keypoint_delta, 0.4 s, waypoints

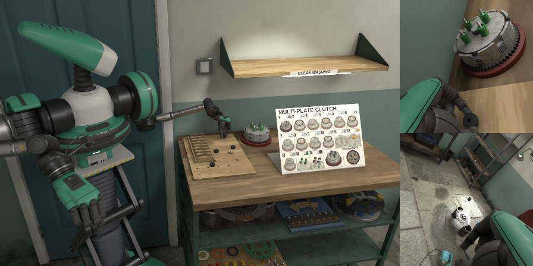R -252 523 567, 10 99 -9, 80 -13 -58, 5, tips 15 32 125, 16 61 126, 7 43 74, -10 40 66, -21 39 59. L 134 766 1524, -1 100 0, -78 0 -63, 9, tips 15 -30 124, 16 -62 125, 6 -44 66, -10 -41 58, -21 -40 53. Base. Camera 801, 0 44 90, 100 0 0

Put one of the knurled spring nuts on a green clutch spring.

R500500500496501502503500497t500500500i501500500m500500500r500500500l500500500 L528442506524500506510498494t502485495i502513496m500499497r500500499l500499499 B500500500
